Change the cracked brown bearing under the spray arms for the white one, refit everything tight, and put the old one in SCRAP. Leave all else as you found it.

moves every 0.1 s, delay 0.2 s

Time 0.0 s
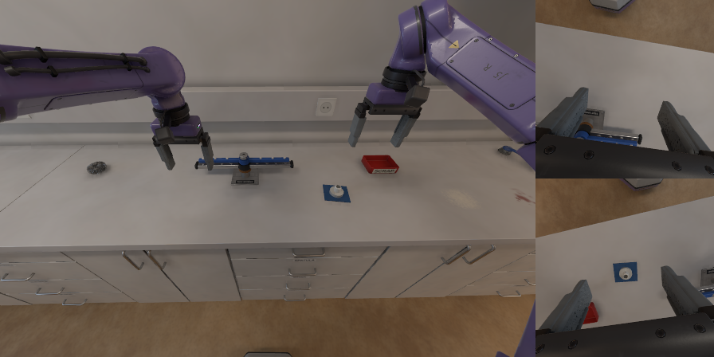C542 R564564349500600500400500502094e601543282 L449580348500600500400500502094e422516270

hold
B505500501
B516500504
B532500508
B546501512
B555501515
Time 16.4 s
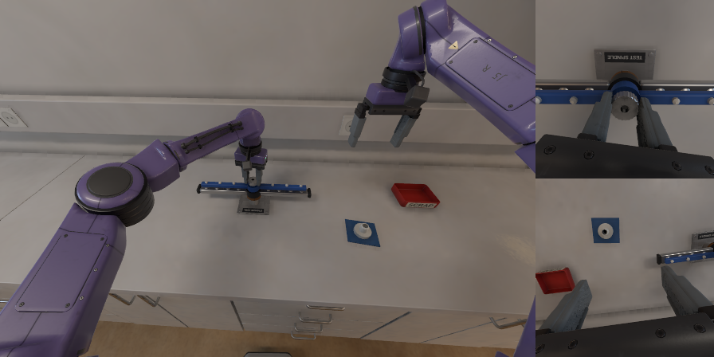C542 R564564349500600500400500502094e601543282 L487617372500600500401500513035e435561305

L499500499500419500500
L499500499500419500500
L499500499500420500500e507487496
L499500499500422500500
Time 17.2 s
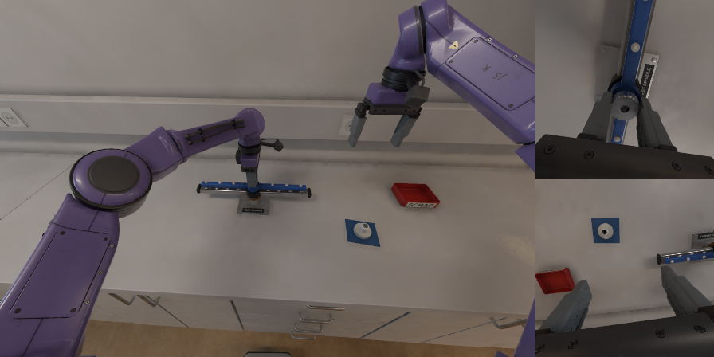C542 R564564349500600500400500502094e601543282 L486617372500600500508500400035e440551302

L499500499500470501500e529479488
L499500499500487501510
L499500499500518501500
L500500499500547500500
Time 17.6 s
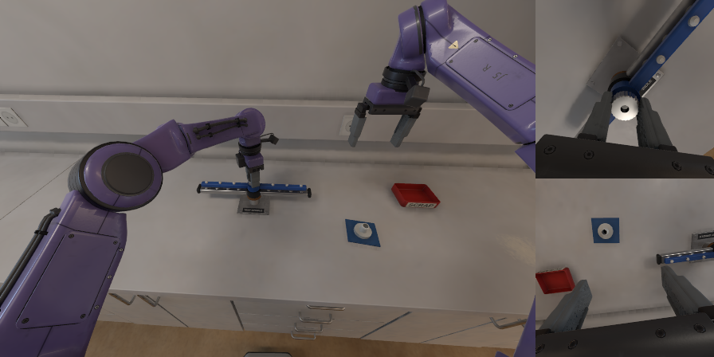C542 R564564349500600500400500502094e601543282 L486617372500600500544500410043e447546299

L499500500500568500500
L500500500500577500500
L500500500500580500500
L500499500500581500500
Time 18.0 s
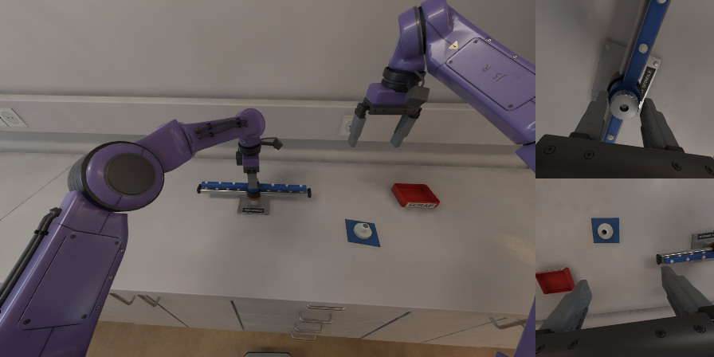C542 R564564349500600500400500502094e601543282 L487617372500600500485500401045e446547300

L500500499500581500500e488511506
L500500500500581500500
L500500500500581500500
L500500500500581500500e489514506
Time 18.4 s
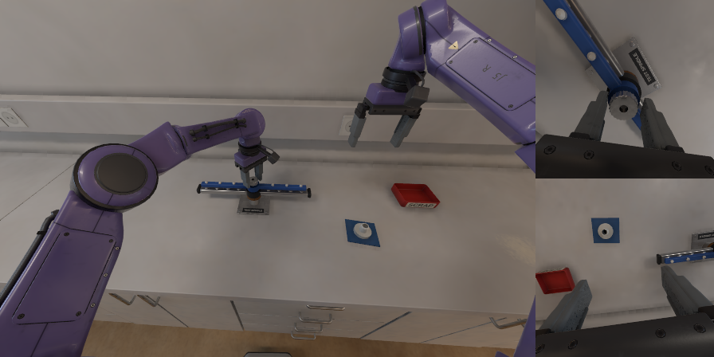C542 R564564349500600500400500502094e601543282 L486617372500600500420500440045e443548301

L500500500500581500500
L500500500500580500500
L499500500500580500500
L499500500500581500500e491514504
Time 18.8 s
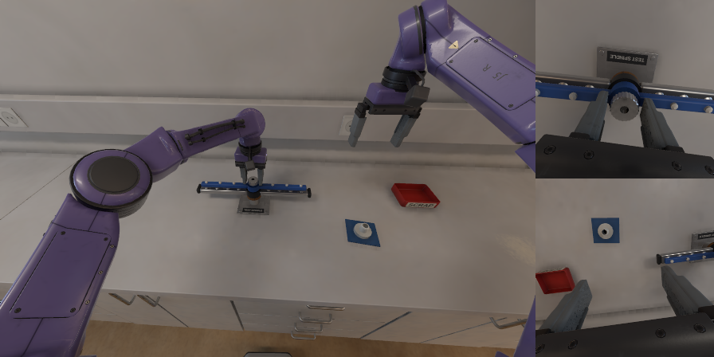C542 R564564349500600500400500502094e601543282 L487617372500600500406500535045e439554303

L499500500500581500500
L500500500500581500500
L500500500501581500500e492515504
L500500500500581500500
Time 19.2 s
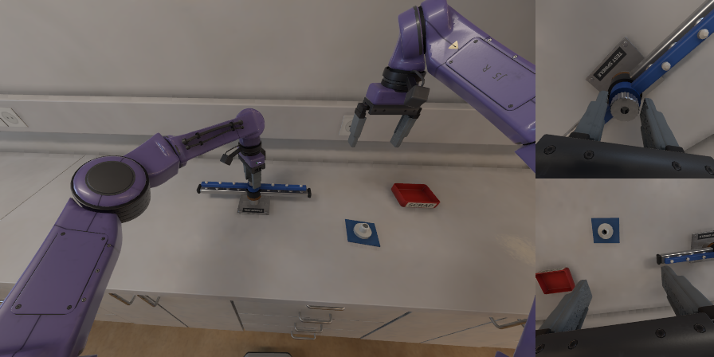C542 R564564349500600500400500502094e601543282 L486617372500600500458500591045e437557304

L500500500500581500500
L500500500500580500500e496515503
L500500500500580500500
L500500500500581500500
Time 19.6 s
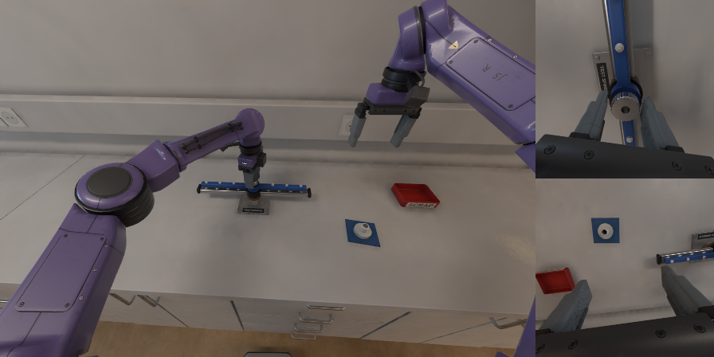C542 R564564349500600500400500502094e601543282 L487617372500600500544500590045e435561305

L500500500500581500500e498514502
L500500500500581500500
L500499500500581499500e498516502
L500500500500581499500
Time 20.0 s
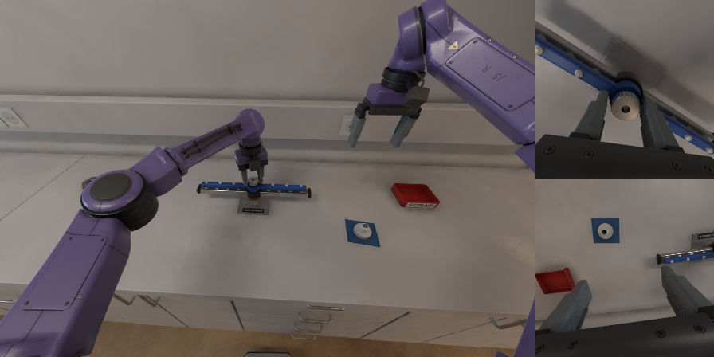C542 R564564349500600500400500502094e601543282 L486617372500600500599500512045e434567306

L500500500500581499500
L500500500500577500500e500514500
L500500499500562500500
L500500499500546500500
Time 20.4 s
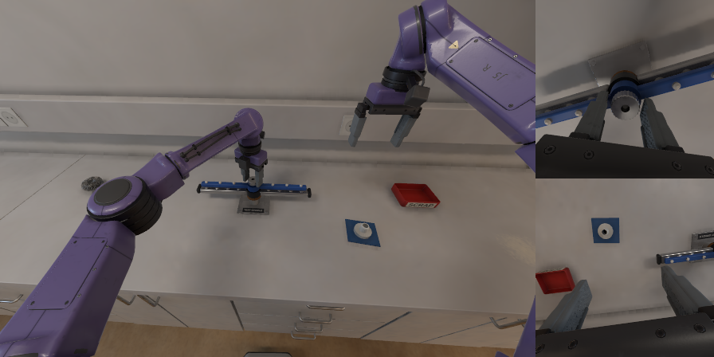C542 R564563349500600500400500502094e601543282 L486616372500600500572500431045e434571307

L500500500500534500500
L500500500500529500500
L500500500500527500500e502513500
Re500500500 L501500499500525500500e507527501
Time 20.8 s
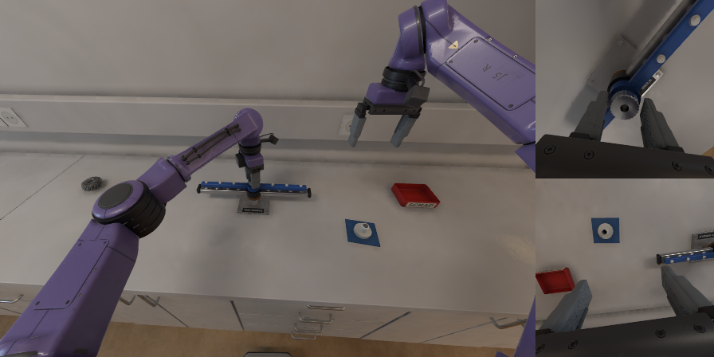C542 R564564349500600500400500502094e601543282 L487616372500600500533500406045e435573307

L500500500500518500500
Le506520499
hold
hold
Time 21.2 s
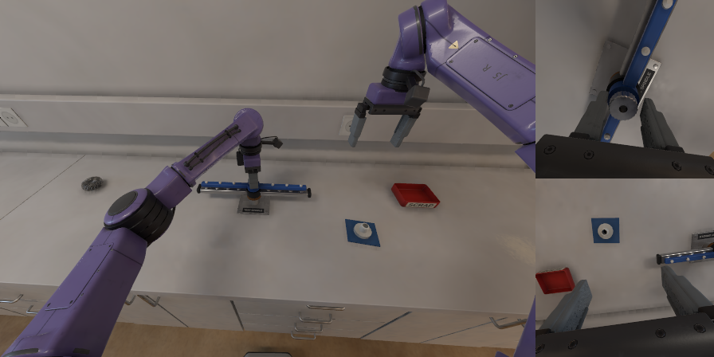C542 R564564349500600500400500502094e601543282 L487616372500600500512500401045e436579307

hold
hold
hold
L500500500500476500460
L500500500500451500460
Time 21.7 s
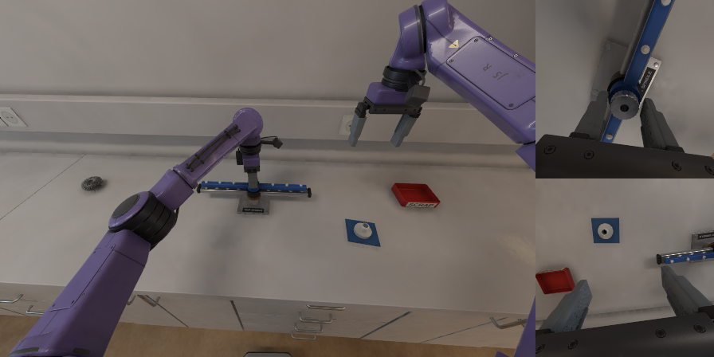C542 R564563349500600500400500502094e601543282 L486616372500600500511500401045e437581307

L499500500500431500460e495489500
L500500499500423500490
L500500499500420500490e496491500
L500500500500419500490
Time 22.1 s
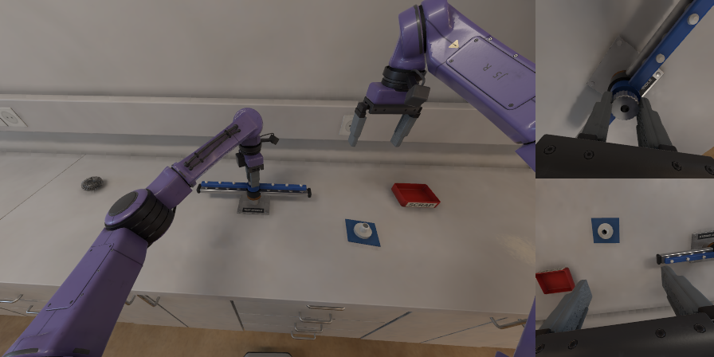C542 R564563349500600500400500502094e601543282 L487616372500600500548500412035e436579307

L499500500500419500500
L499500500500419500500e496486499
L499500500500420500500
L499500500500420500500e498487499
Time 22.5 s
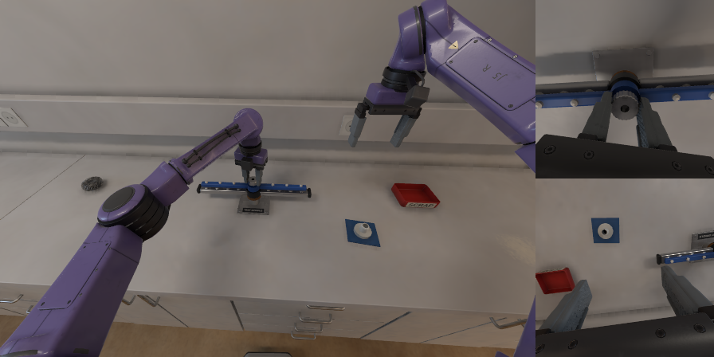C542 R564564349500600500400500502094e601543282 L487616372500600500598500481035e435575307

L499500500500420500500
L499500500500419500500e500489499
L499500500500419500500
L499500499500419500500
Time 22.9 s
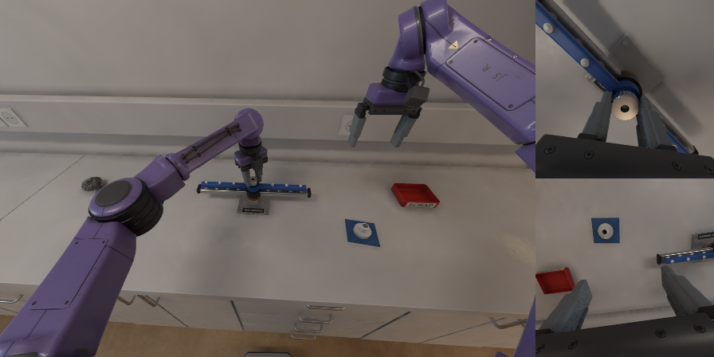C542 R564564349500600500400500502094e601543282 L487616372500600500570500572035e434569307

L498500499500420500500e501486499
L498500499499420500500
R499499499 L498500499499420500500e502488498
L498500499499419500500
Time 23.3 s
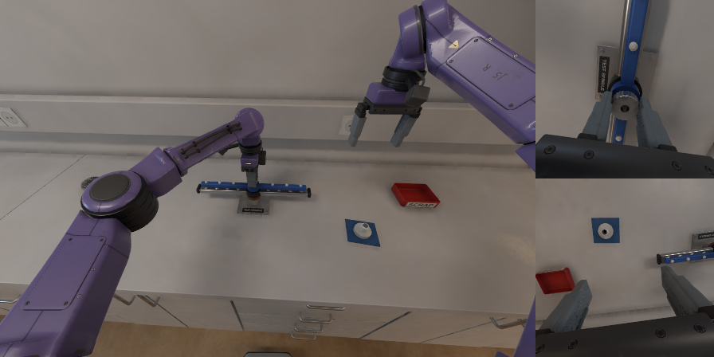C542 R564563349500600500400500502094e600543282 L487616372500600500489500599035e434565306

L499500499500419500500e503488498
L499500499500419500500
L499500499500420500500
L499500499499420500500e505488497
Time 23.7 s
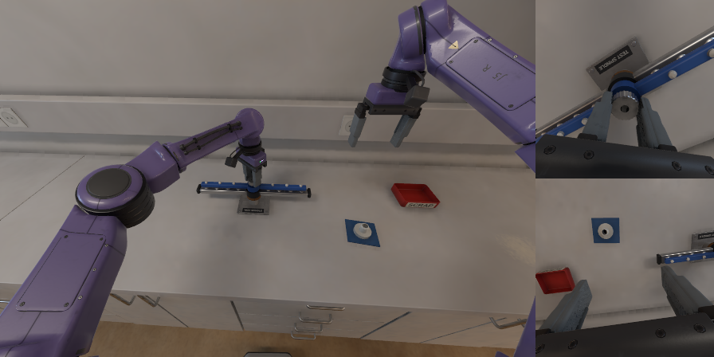C542 R564564349500600500400500502094e601543282 L487616372500600500422500563035e435562305

L499500499499420500500
L499500499499419500500
L499500499500419500500e507487497
L499500499500419500500
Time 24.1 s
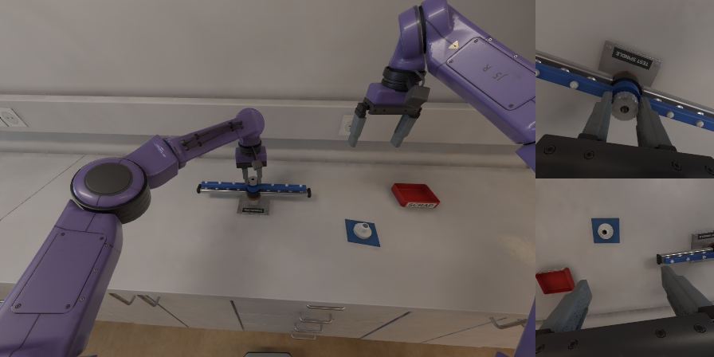C542 R564564349500600500400500502094e601543282 L486616372500600500402500480034e436558304

L499500499500420500500
L499500499500422500500e509488496
L499500499500431500500
L499500499500441500500e511487494
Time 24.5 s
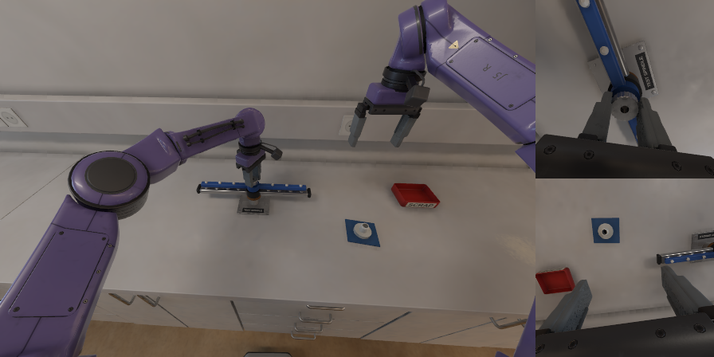C542 R564564349500600500400500502094e601543282 L487616372500600500454500411034e439553303

L499500499499450500500e520484492
L499500499499459500500e526481489
L499500499500471500500e525484490
L499500499500494501511
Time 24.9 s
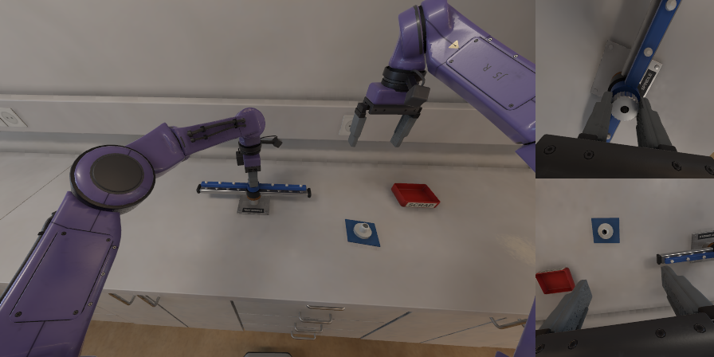C542 R564563349500600500400500502094e601543282 L487616372501600500522500402034e442549301

L499500499500527501500
L499499499500555500500
L500500499500572500500
L500500500500578500500
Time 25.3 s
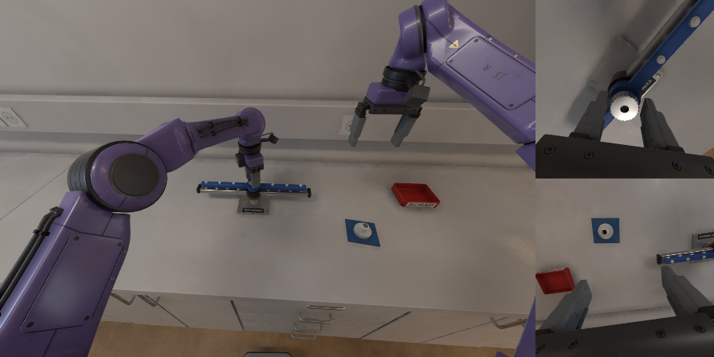C542 R564563349500600500400500502094e601543282 L486616372500600500529500404045e448545299

L500500500500580500500
L500500500500581500500e487511507
L500500500500581500500
L499500500500581500500
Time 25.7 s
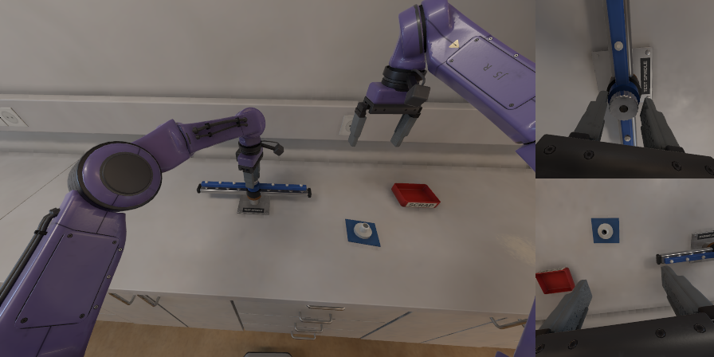C542 R564563349500600500400500502094e601543282 L486616372500600500448500415045e444548300

L499500500500581500500e488513506
L500500500500581500500
L500500500500581500500
L500499500500580500500e490514504
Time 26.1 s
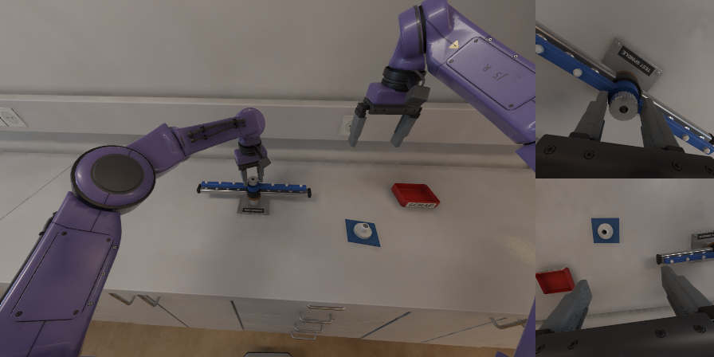C542 R564563349500600500400500502094e601543282 L486616372500600500401500487045e440552302

L500500500500580500500
L499500500501580500500
L499500500501581500500
L500500500500581500500e493514503
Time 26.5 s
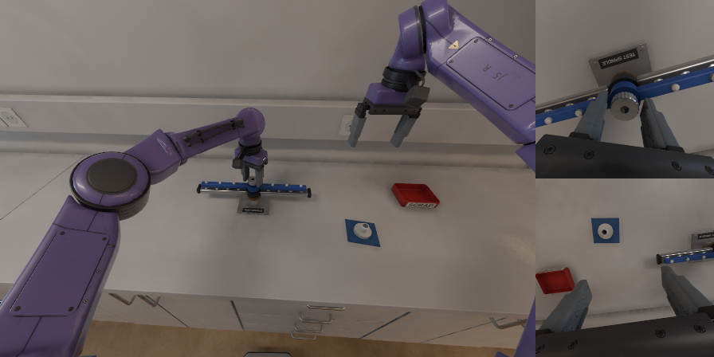C542 R564563349500600500400500502094e601543282 L487616372500600499427500568045e438556304

L500499500500581500500
L500500500500581500500
L500500500500581500500e495516503
L500500500500581500500
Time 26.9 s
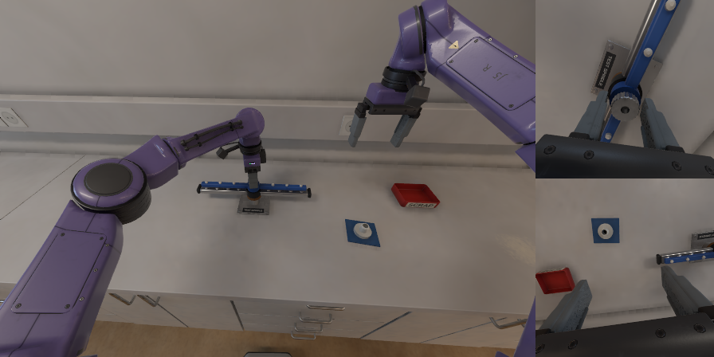C542 R564563349500600500400500502094e601543282 L486616372500600500507500600045e436560305

L500500500500580500500
L500500500500580500500e497515502
L500500500500581500500
L500500500500581500500
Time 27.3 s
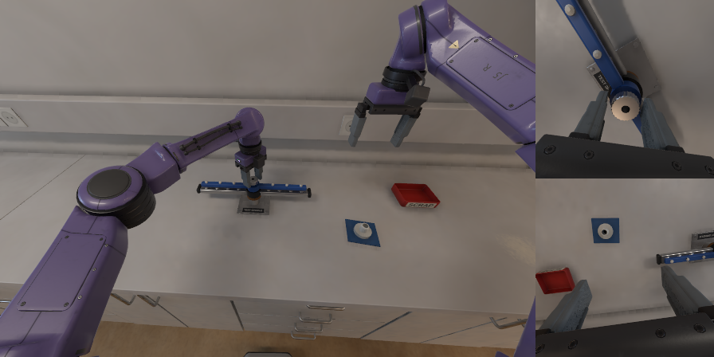C542 R564563349500600500400500502094e601543282 L486616372500600500575500566045e435564306

L500500500500581500500e498516501
L500500500500581500500
L500500499500581499500
L500500500500573499500e500514501
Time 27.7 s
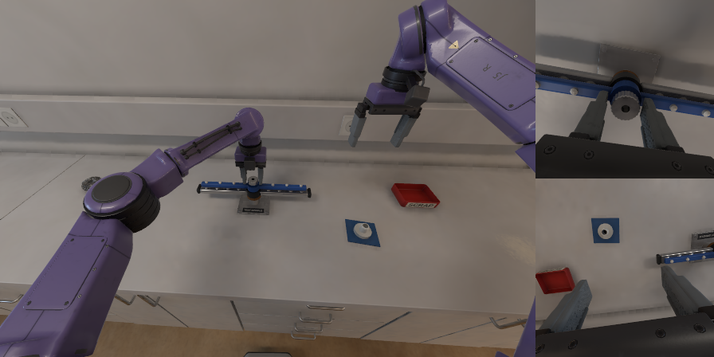C542 R564564349500600500400500502094e601543282 L487616372500600500596500472045e434570307

L500500500500558500500
L500500500500543500500
L500500500500533500500
L500500500500528500500
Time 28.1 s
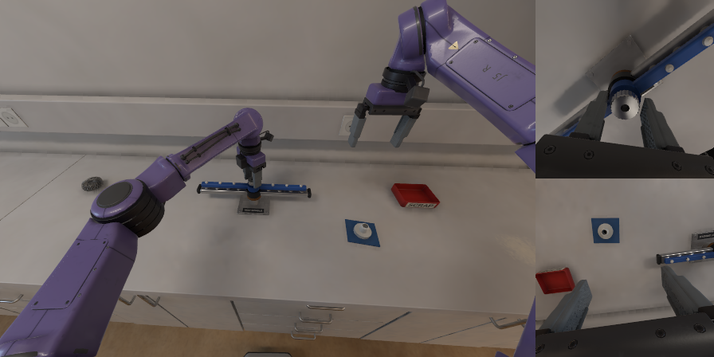C542 R564564349500600500400500502094e601543282 L486616372500600500550500413045e435573307

L501500499500527500500e503517501
L500500499500523500500e508528500
hold
hold
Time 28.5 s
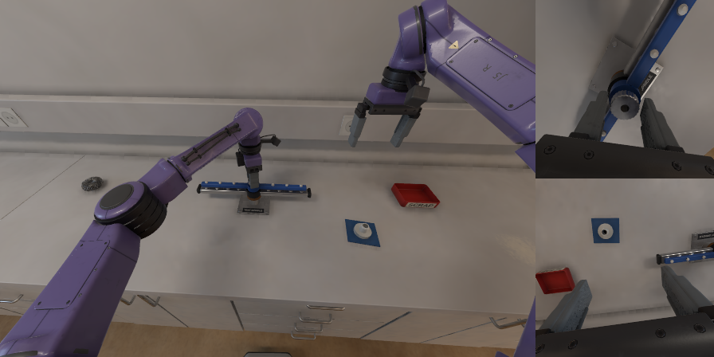C542 R564563349500600500400500502094e601543282 L487616372500600500523500403045e435574307

hold
hold
L500500500
L500500500500498500460
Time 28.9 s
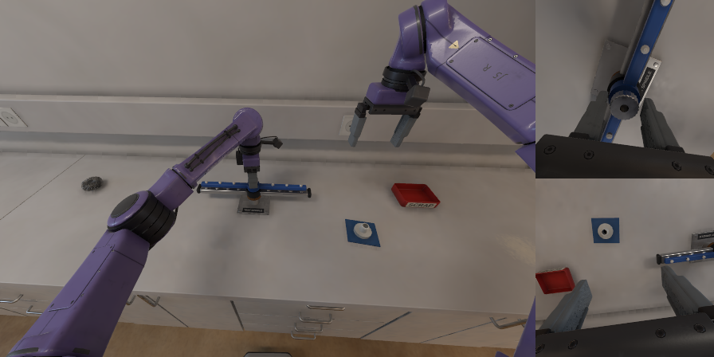C542 R564563349500600500400500502094e601543282 L486616372500600500511500401045e437580307

L500500500500480500460
L500500500500457500460e498495500
L501500499500438500500
L500500500500429500500
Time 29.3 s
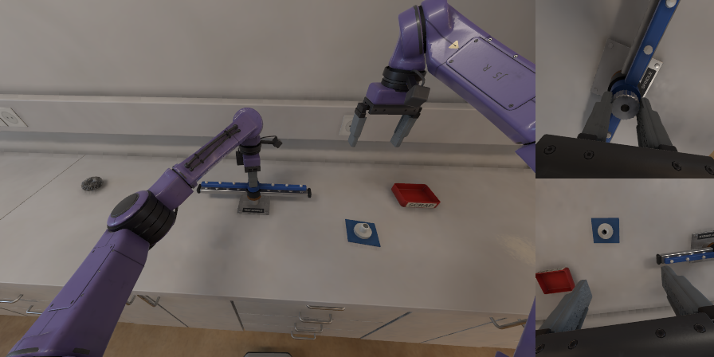C542 R564563349500600500400500502094e601543282 L486616372500600500520500402035e437580307

L500500500500426500500e495489499
L500500500500425500500
L500500500500424500500e496490499
L500500500500424500500
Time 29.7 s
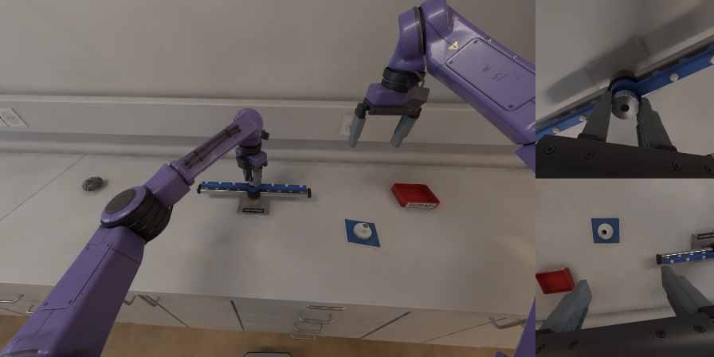C542 R564563349500600500400500502094e601543282 L487616372500600500587500452035e435576307

L499500501500425500500e499489500
L499500501500425500500
L499500501500425500500e500489500
L499500501500424500500
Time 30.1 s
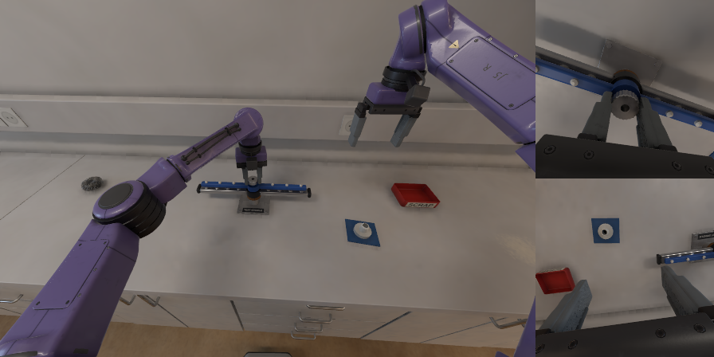C542 R564563349500600500400500502094e601543282 L487616372500600500598500522035e434573307

L498500500500424500500e499488500
L498500500500424500500
L498500500500425500500e500487499
L498500500500425501500
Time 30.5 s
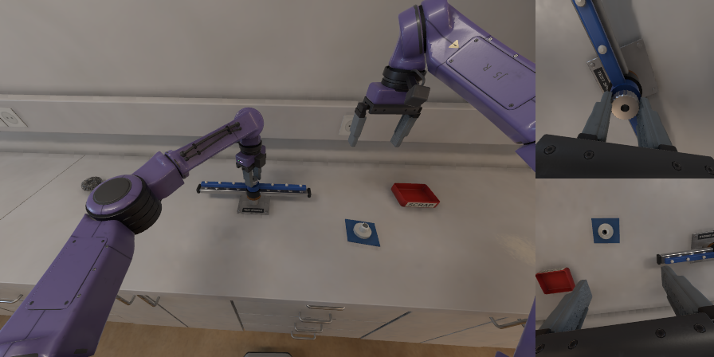C542 R564563349500600500400500502094e601543282 L487616372500600500550500587035e434569307

L498500499500425501500e502488498
L498500499500425501500
L498500499499425500500
L498500498499425500500e503488498
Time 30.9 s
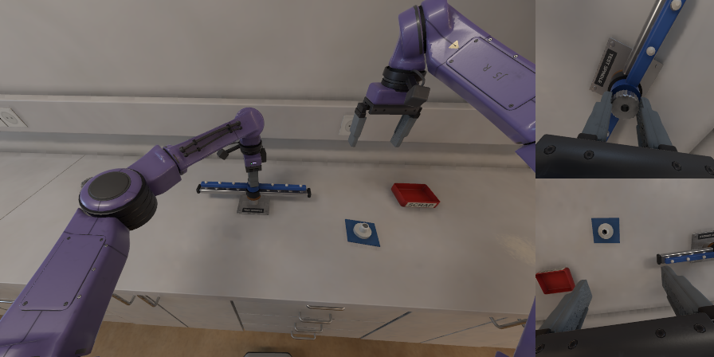C542 R564564349500600500400500502094e601543282 L487616372500600500460500592035e434564306

L498500498499425500500
L498500498499424500500
L498500498499424500500e504488497
L498500497499425500500
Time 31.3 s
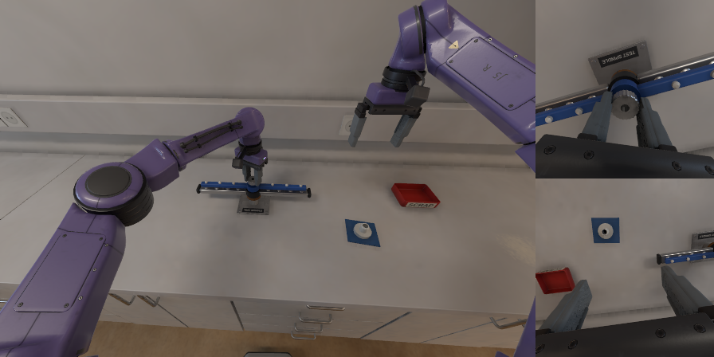C542 R564564349500600500400500502094e601543282 L487616372500600500410500543035e435561305

L499500497499425500500
L499500497499425500500e505488496
L499500497500425500500
L500500498500425500500
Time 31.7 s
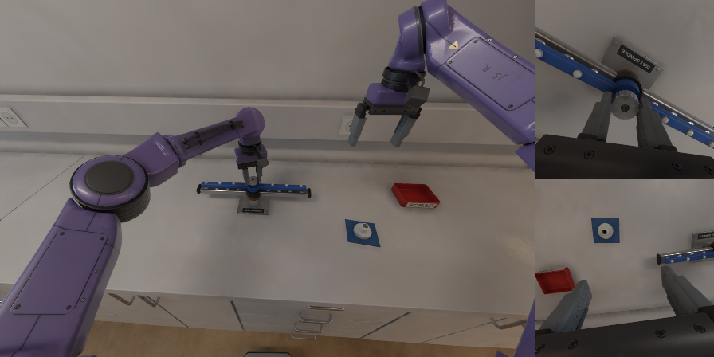C542 R564564349500600500400500502094e601543282 L486616372500600500412500453035e438555303

L500499498500424500500e508489496
L500499498500424500500
L500498499500432500500
L501496499500444500500
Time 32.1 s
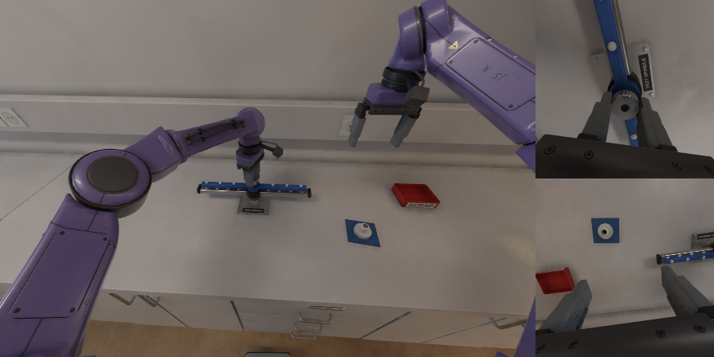C542 R564563349500600500400500502094e601543282 L486616372500600500476500403035e440552302

L501495499500453500500e515485493
L501494499500462500500e523481489
L500493499500473500500e525481488
L500492500500483500500e522486490
